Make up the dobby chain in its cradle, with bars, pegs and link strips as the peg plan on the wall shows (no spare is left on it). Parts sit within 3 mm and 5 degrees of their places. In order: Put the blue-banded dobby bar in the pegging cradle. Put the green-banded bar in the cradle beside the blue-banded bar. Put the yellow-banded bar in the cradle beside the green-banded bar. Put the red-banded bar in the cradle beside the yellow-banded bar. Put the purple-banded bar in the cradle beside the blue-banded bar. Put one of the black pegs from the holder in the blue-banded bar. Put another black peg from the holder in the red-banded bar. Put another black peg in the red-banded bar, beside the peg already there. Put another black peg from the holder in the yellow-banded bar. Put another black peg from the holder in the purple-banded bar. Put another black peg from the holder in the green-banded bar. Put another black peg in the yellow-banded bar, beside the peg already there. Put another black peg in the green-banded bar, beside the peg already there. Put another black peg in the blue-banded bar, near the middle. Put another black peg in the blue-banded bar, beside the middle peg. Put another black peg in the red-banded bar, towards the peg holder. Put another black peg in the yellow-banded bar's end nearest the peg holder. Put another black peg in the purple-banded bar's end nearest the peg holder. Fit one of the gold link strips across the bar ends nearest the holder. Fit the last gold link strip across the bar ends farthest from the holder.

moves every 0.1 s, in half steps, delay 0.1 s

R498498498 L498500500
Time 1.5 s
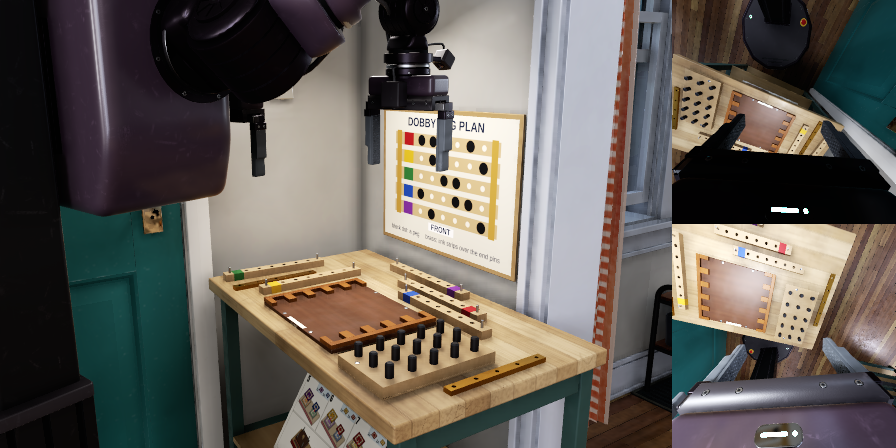C514 R526534476500600500576500435110e542452405 L457539500500600500424500565110e400453545

B500499496
B500498486
R498500498 L498498496 B500496472
B499494459
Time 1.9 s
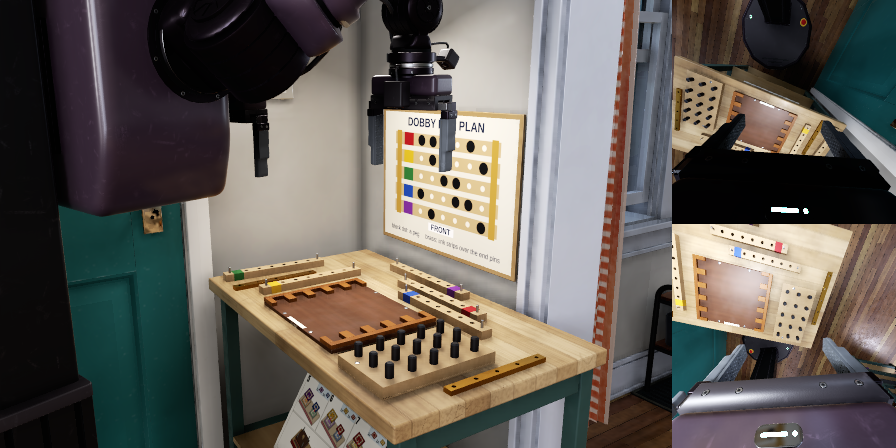C514 R528534471500600500573500432110e542452399 L460539499500600500426500568110e406453545

B499491448
B499490439
B499489433
B498489429
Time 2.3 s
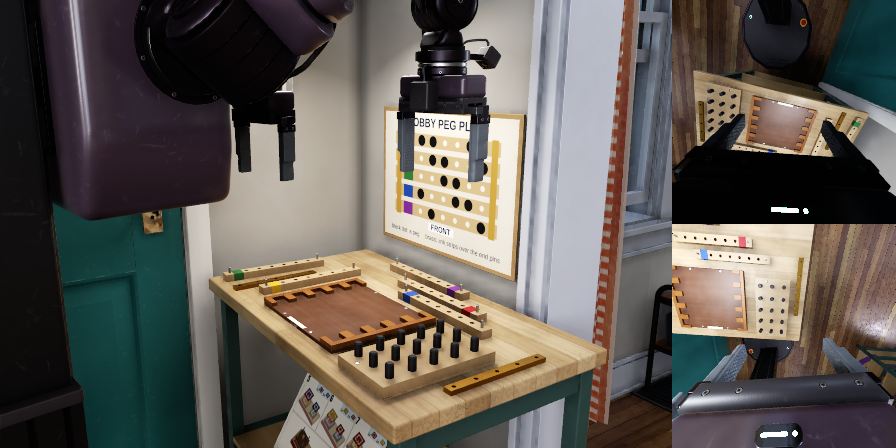C514 R537534448500600500560500420110e537452375 L475539487500600500440500580110e430453543

B498489428
B499489430
B499490434
R498498502 B499491442
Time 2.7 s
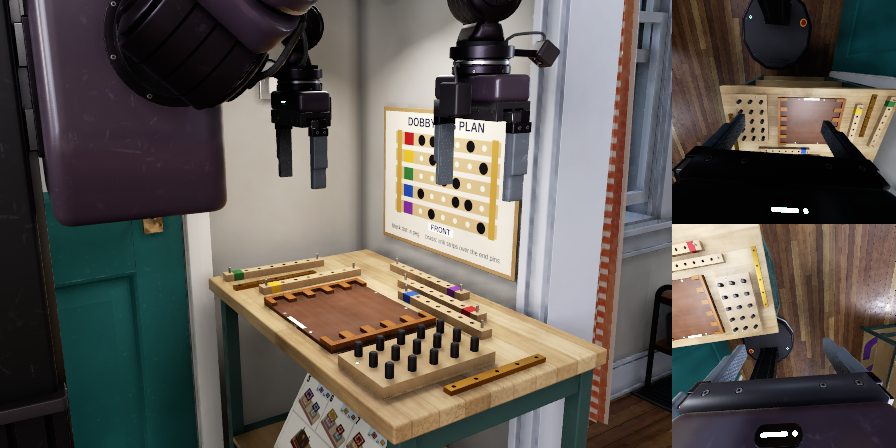C514 R541534419500600500541500409110e525452348 L490539471500600500459500591110e457453536

B499492451
B499494462
B500496475
B500498489
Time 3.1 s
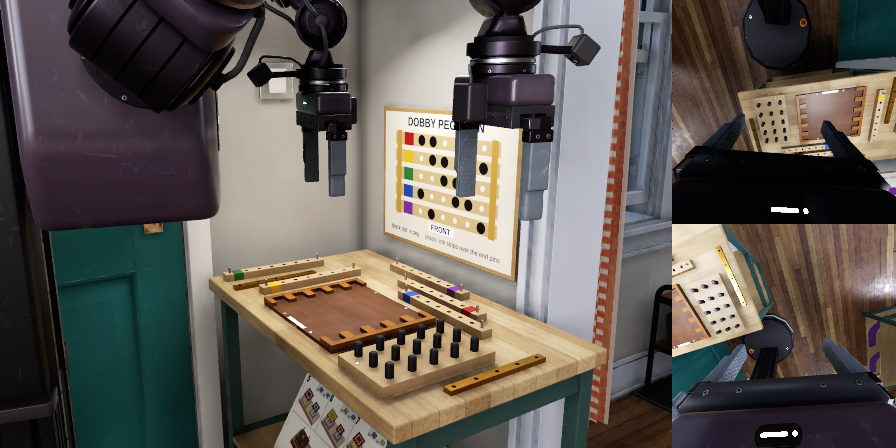C514 R540534403500600500530501405110e516452334 L496539460500600500470500595110e471453529

hold
hold
hold
hold
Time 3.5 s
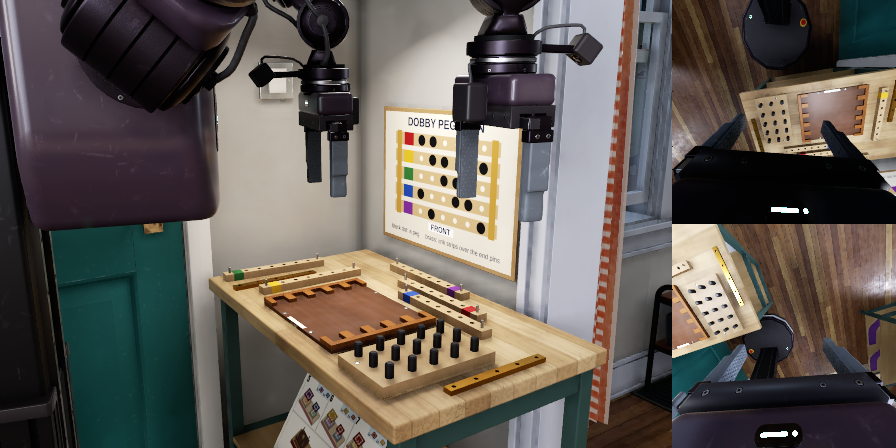C514 R540534403500600500529500404110e516452334 L496539461500600500471500596110e472453529

hold
L505516507500492500460e498498500
L514534517500482500460e498500502
L529548533500468500460e509526513
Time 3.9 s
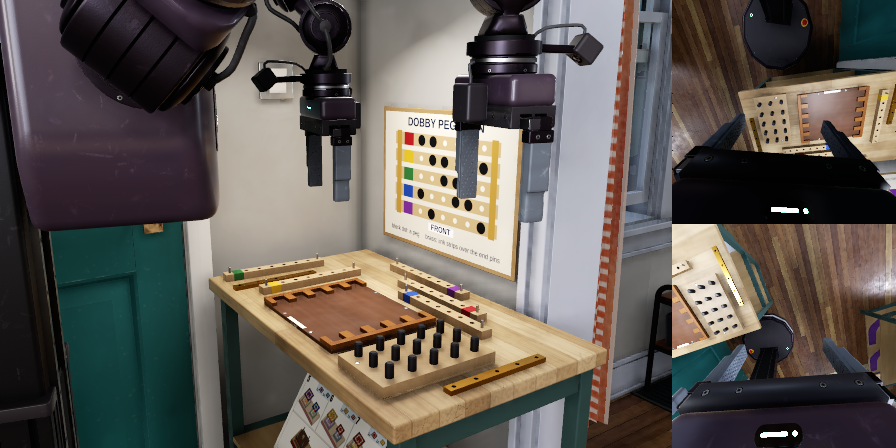C514 R540534403500600500529500404110e516452334 L498543462499600500464500593108e472453529

L544558548500454500460
L557562562500440498460
L566562570500430498460
L569562575500428498464
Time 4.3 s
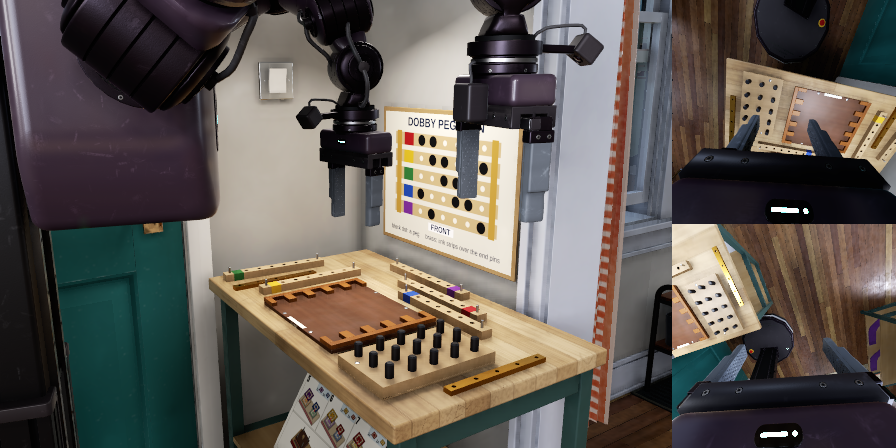C514 R541534403500600500529500404110e516452334 L510557475499600500428500569055e473463534

L569562575500426498500
L571562575500426498500
L571562575500426498500
L571562575502426498500
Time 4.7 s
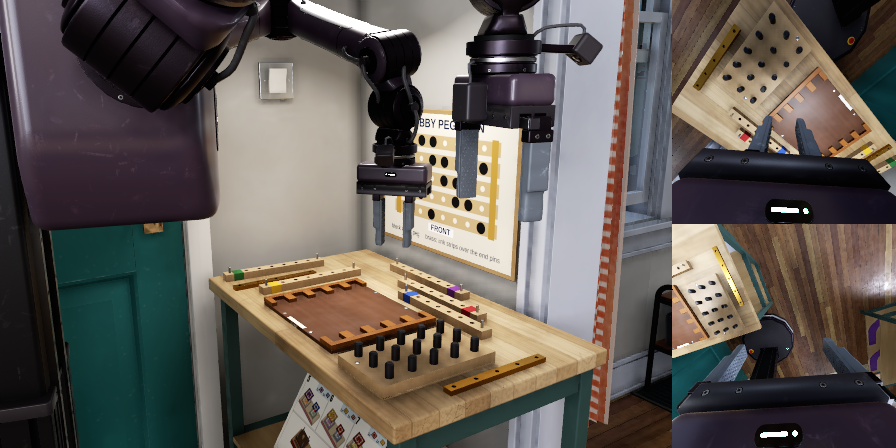C514 R540534403500600500529500404110e516452334 L526571492499600500402500519033e475474537

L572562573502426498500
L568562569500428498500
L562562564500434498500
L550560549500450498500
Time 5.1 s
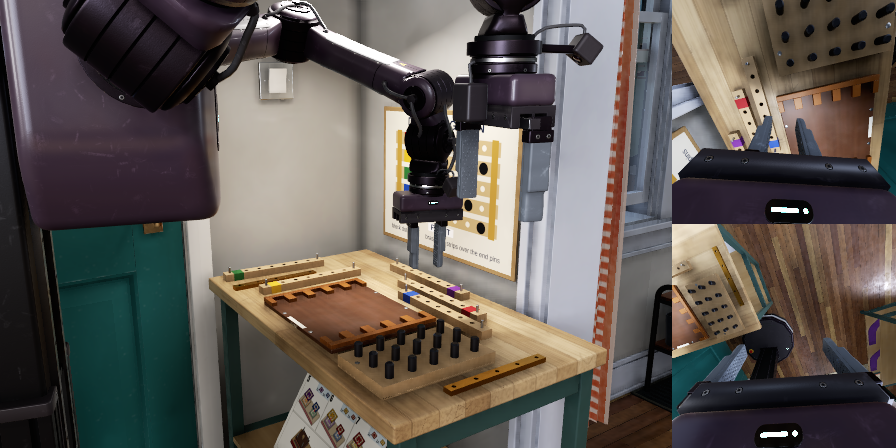C514 R540534403500600500529500404110e516452334 L541586508499600500406499466033e480484535

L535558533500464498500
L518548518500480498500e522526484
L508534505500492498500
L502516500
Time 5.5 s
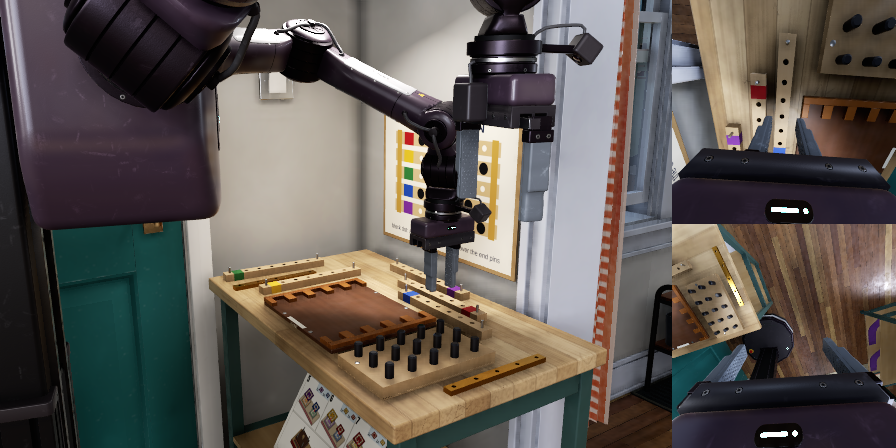C514 R540534403500600500529500404110e516451334 L547597513499600500414499449033e484490532

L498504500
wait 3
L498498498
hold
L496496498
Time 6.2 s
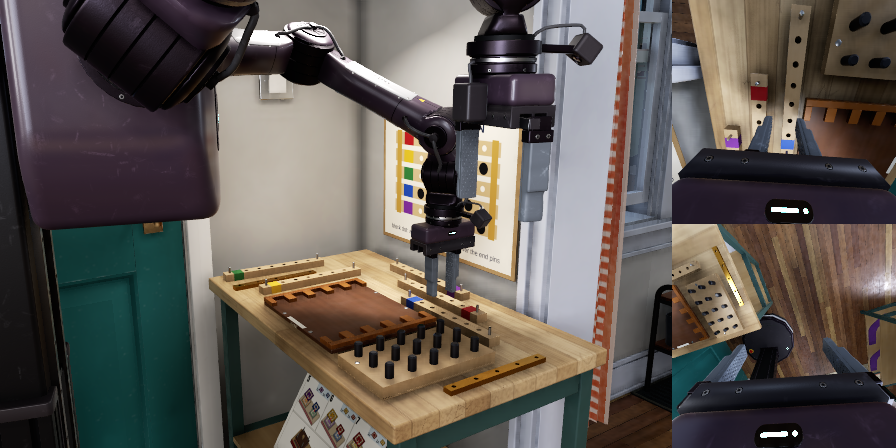C514 R540534403500600500529500404110e516451334 L547597513500600500414500449033e484491532

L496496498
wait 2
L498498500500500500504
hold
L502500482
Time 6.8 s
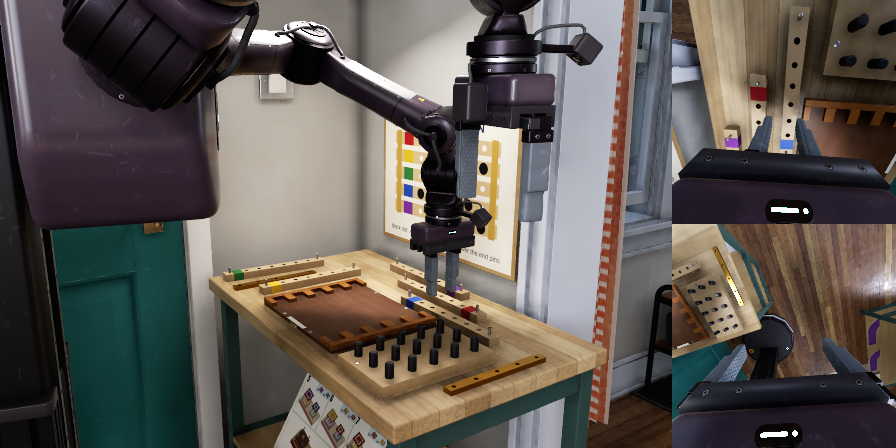C514 R540534403500600500529500404110e516451334 L546597513500600500414500449033e484490532

L511504451500498498500
L515516443500496498500
L510536459
L504544480
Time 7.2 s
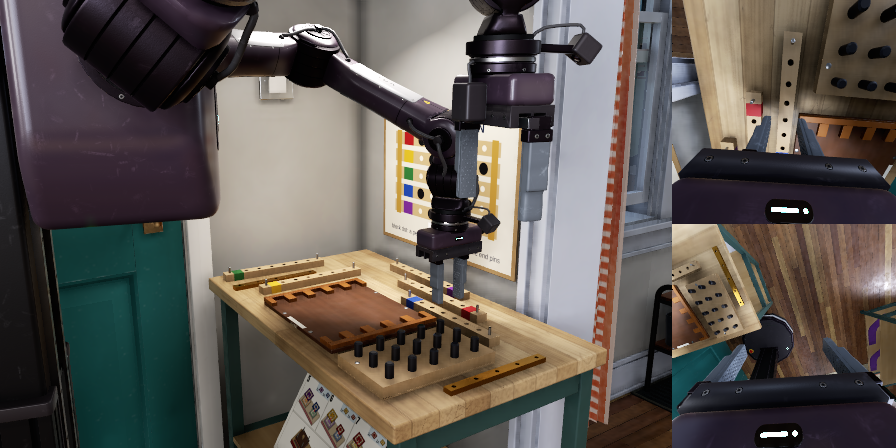C514 R540534403500600500529500404110e516451334 L549600504500600500415500448037e489494526

L501538494
L498522500
hold
hold
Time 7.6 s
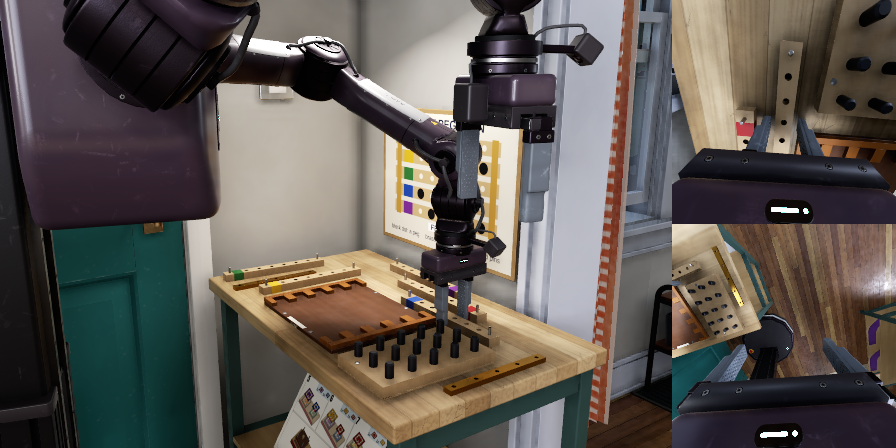C514 R540534403500600500529500404110e516451334 L550607502501600500415500448037e490497525

hold
L498498500500500500476
hold
hold
hold
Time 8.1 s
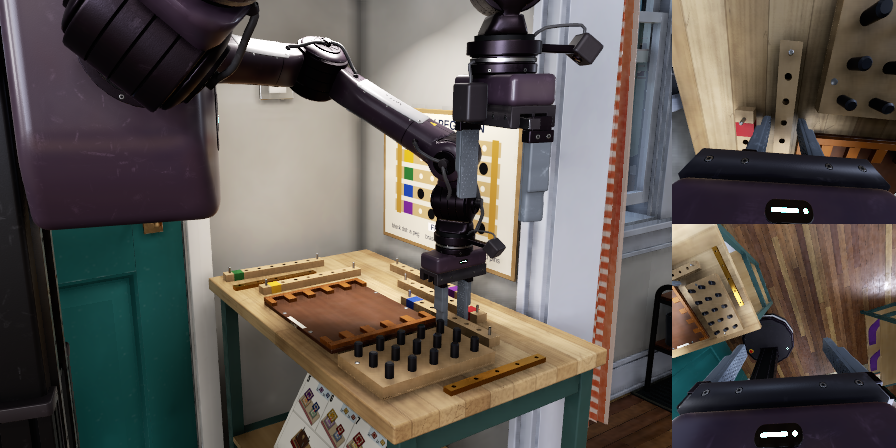C514 R540534403500600500529500404110e516451334 L550607502501600500415500448037e490497525

hold
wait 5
L498500502
hold
L496500502
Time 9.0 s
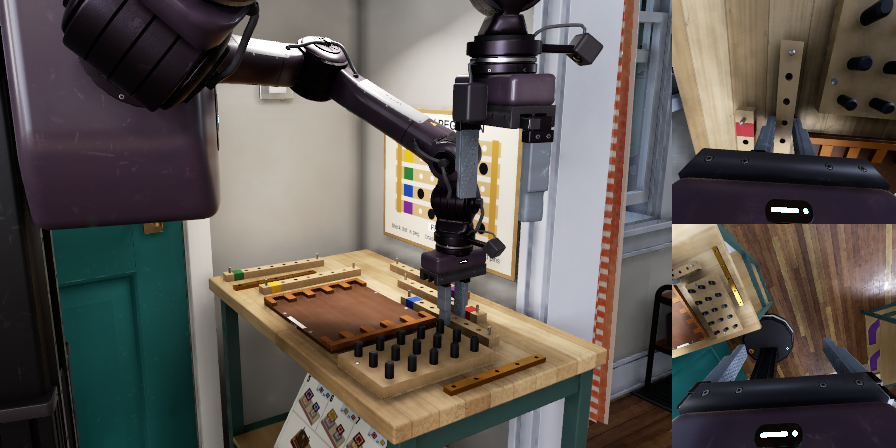C514 R540534403500600500529500404110e516451334 L550607502501600500415501448023e490497525

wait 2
L498478502
L496456502
L488436501
L474432502
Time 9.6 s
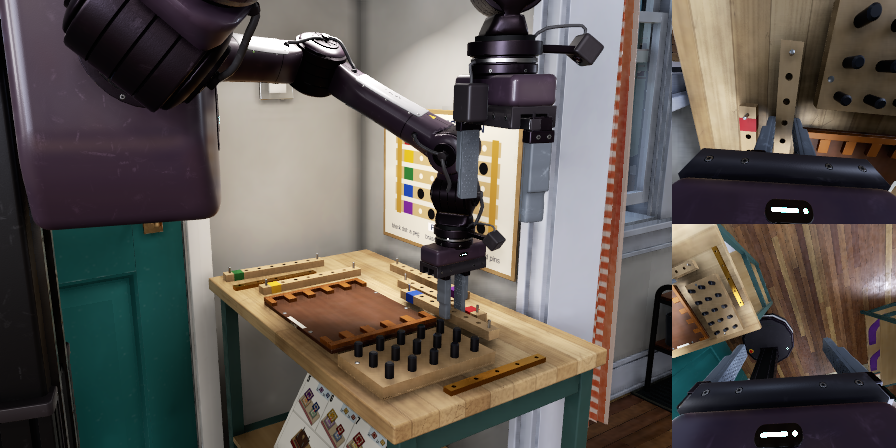C514 R541534403500600500529500404110e516451334 L549601503501600500415501448023e488492528

L455450504502500498500
L435476506502500496500
L415492510505500494500
L403498511505500494500
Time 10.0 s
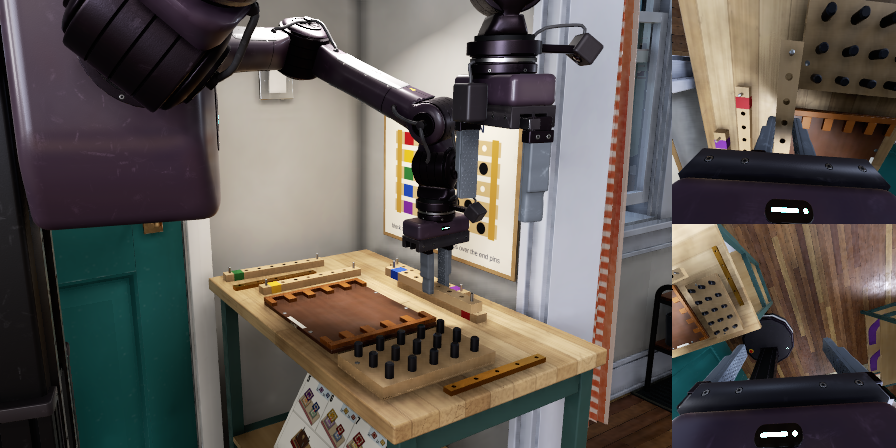C514 R540534403500600500529500404110e516451334 L538592504503600502415504448023e477488538

L399498511505500494500
L397498510504500496500
L399500511504502496500e430498536
L403500509505502494500e431496530
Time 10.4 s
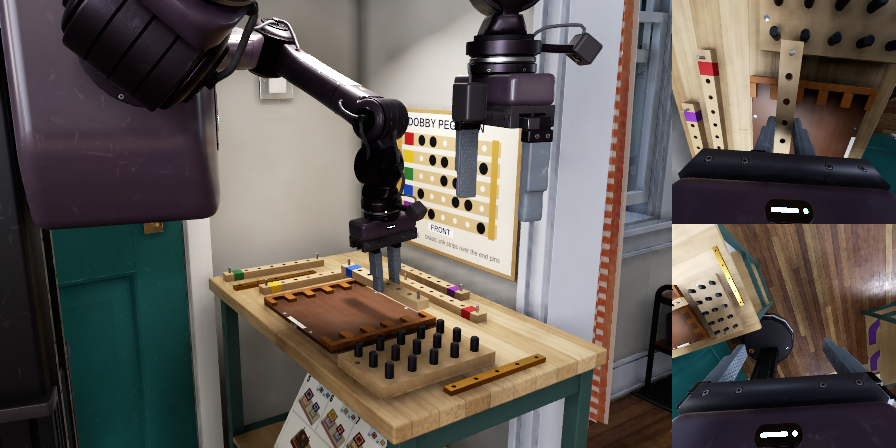C514 R540534403500600500529500404110e516451334 L515592506508600505415509448023e461487548

L413500508505500494500e431506526
L429500505e436520520
L451516503502500498500e461522510
L472532503e486520505
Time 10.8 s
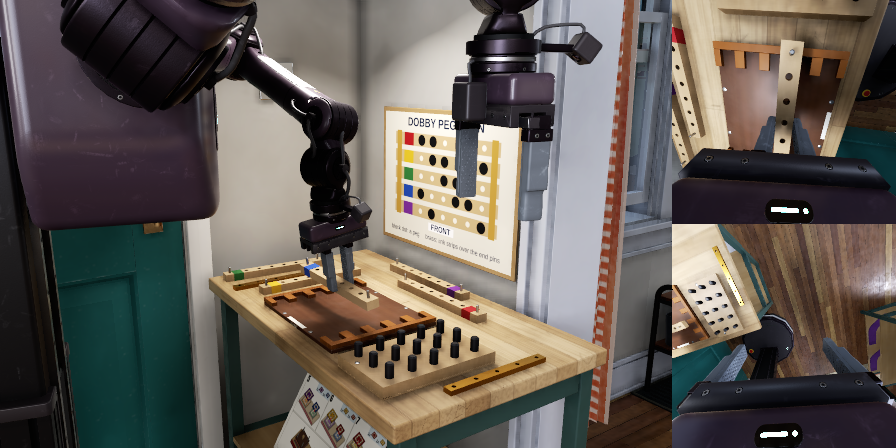C514 R540534403500600500529500404110e516452334 L498593508511599508415514449023e447490552

L488536501
L496532500
L498518498
L498504498
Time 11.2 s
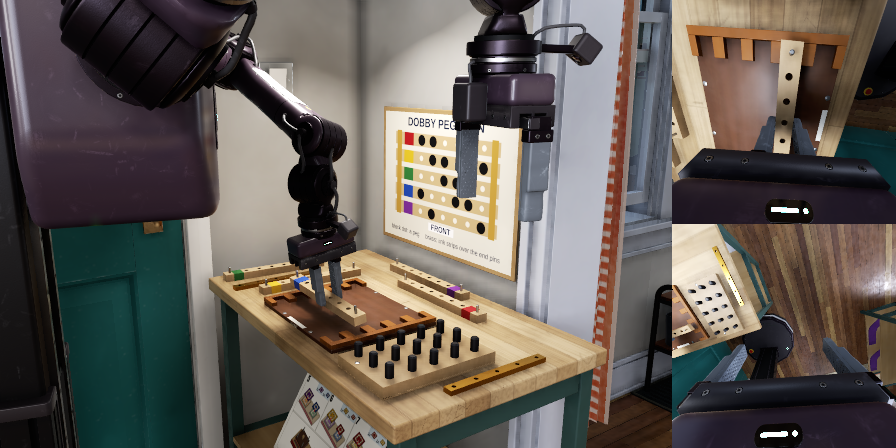C514 R540534403500600500529500404110e516451334 L496600508511599508415514449023e447493552

hold
hold
hold
hold
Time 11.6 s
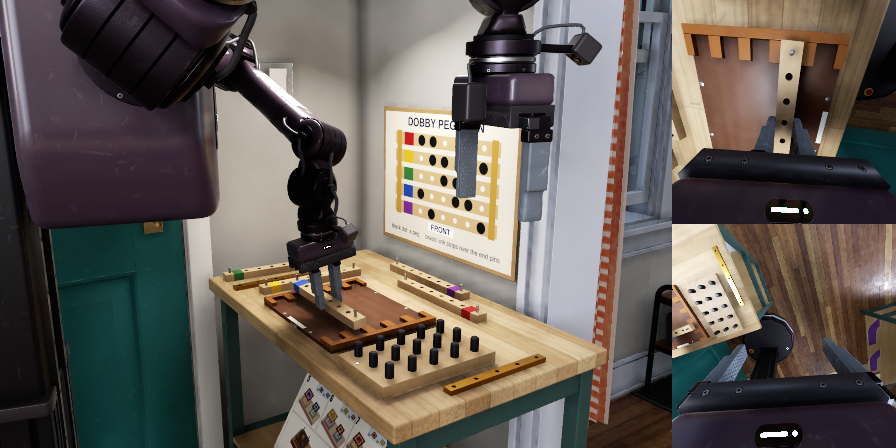C514 R540534403500600500529500404110e516451334 L496601508511599508415514449023e447493552

hold
L500498498
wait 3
L498504498
L500510498
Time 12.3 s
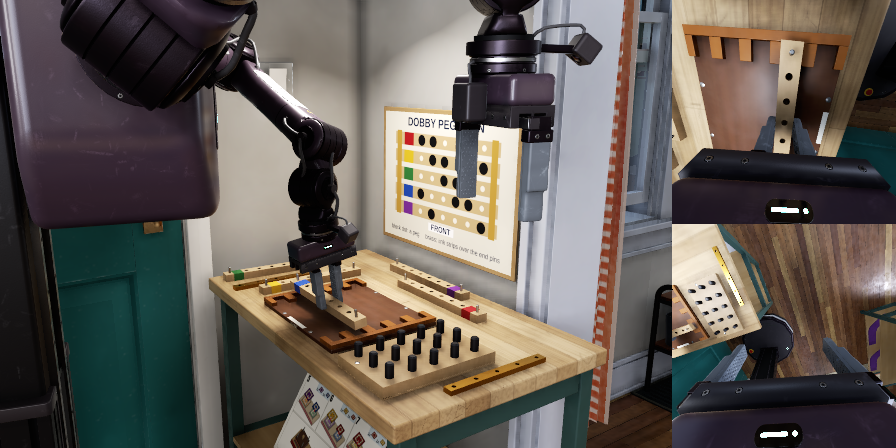C514 R540534403500600500529500404110e516451334 L496601508511599508415514449023e448494552

L500510500
L498506500
L500502496
L501500494
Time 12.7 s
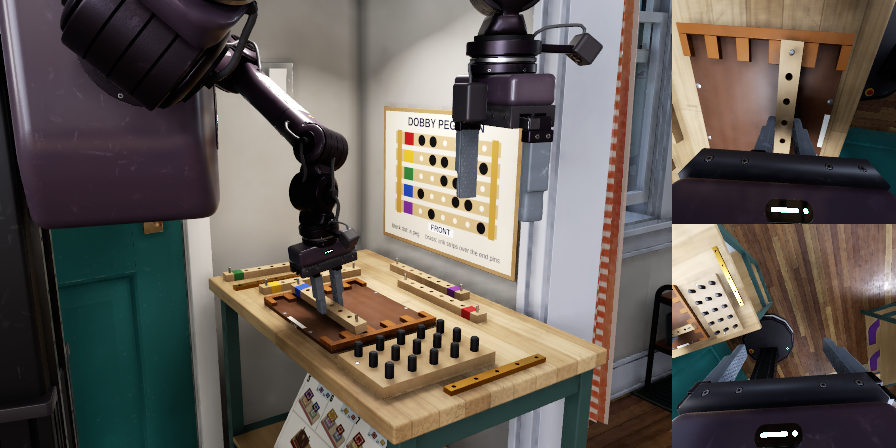C514 R540534403500600500529500404110e516451334 L496603508511599508415514449023e449494552

L501500494498500498500
hold
L496500496498500498500
L492500495498500500500
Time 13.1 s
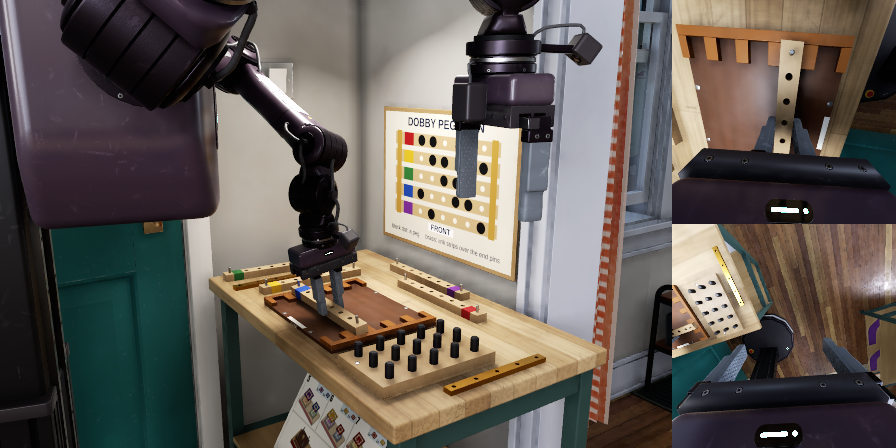C514 R540534403500600500529500404110e516451334 L496603507512599508415515449023e448495552

L492502497498500502500e490512503
L496504498495500506500e498512500
L498510500491500515500e516506496
L498510500488500521500
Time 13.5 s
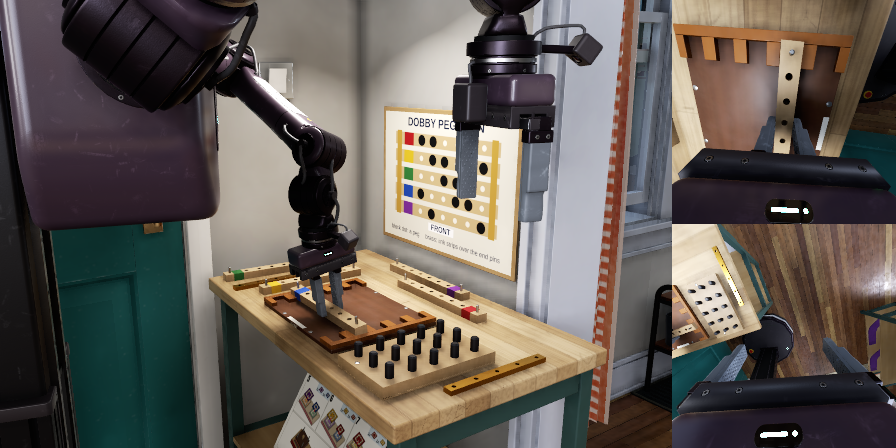C514 R540534403500600500529500404110e516452334 L496604507509599505415510449023e448496552

L498506498493500515500
hold
hold
L498500500
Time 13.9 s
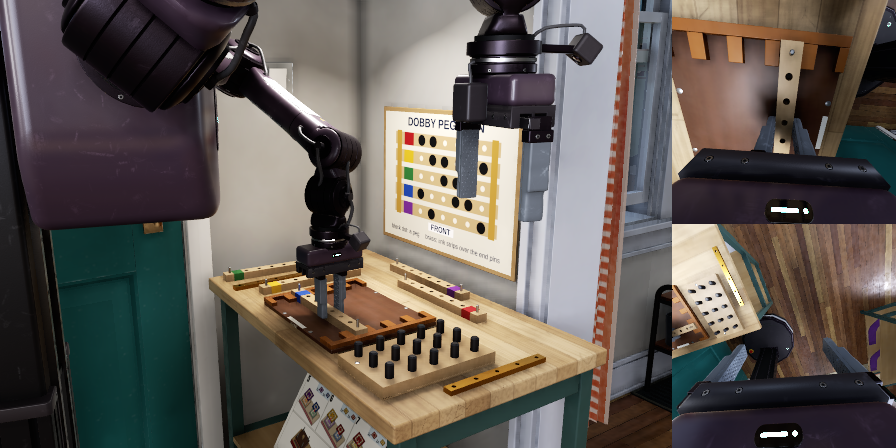C514 R540534403500600500529500404110e516452334 L496605507500600500414500448023e451496551

L498502500500500500510
L498502500500500500509
hold
hold
hold
